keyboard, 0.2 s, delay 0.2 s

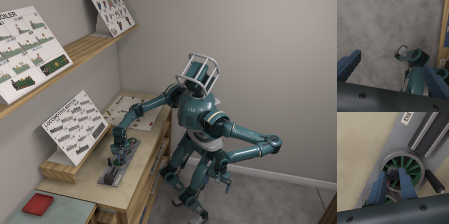R -263 1048 1086, 0 100 0, -88 0 -47, 23. L 300 1074 912, 0 100 0, -85 0 53, 110. Base. Camera 1107, 1 54 84, 100 -2 0

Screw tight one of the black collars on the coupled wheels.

R> q23
